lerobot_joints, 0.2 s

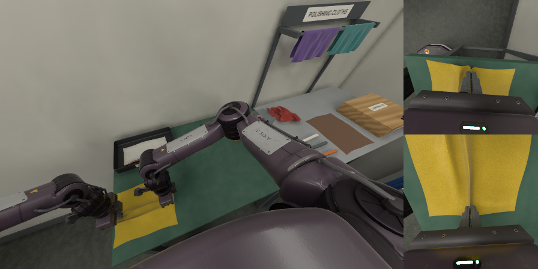R joints 78 6 -110 92 -69 -13 88, 366 34 18, 0 0 -100, 100 -4 0, 3. L joints 88 54 -124 112 -56 -14 52, 376 243 18, 0 -1 -100, 100 -4 0, 2. Torso joints 795. Base. Camera 128 -28 683, 61 -25 -75, -38 -92 0
{"right_j1.pos": 77.5, "right_j2.pos": 5.7, "right_j3.pos": -109.8, "right_j4.pos": 91.6, "right_j5.pos": -69.1, "right_j6.pos": -13.1, "right_j7.pos": 88.3, "right_grip.pos": 3, "left_j1.pos": 88.1, "left_j2.pos": 53.7, "left_j3.pos": -124.0, "left_j4.pos": 111.8, "left_j5.pos": -56.4, "left_j6.pos": -13.5, "left_j7.pos": 51.9, "left_grip.pos": 2, "t1.pos": 795.2, "forward.pos": 0.0, "left.pos": 0.0, "turn_left.pos": 0.0}

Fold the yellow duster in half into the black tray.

{"right_j1.pos": 78.7, "right_j2.pos": 6.2, "right_j3.pos": -108.5, "right_j4.pos": 93.3, "right_j5.pos": -70.8, "right_j6.pos": -12.5, "right_j7.pos": 89.3, "right_grip.pos": 5, "left_j1.pos": 89.6, "left_j2.pos": 54.7, "left_j3.pos": -123.3, "left_j4.pos": 113.5, "left_j5.pos": -58.4, "left_j6.pos": -13.0, "left_j7.pos": 52.7, "left_grip.pos": 4, "t1.pos": 795.4, "forward.pos": 0.0, "left.pos": -0.1, "turn_left.pos": 0.0}
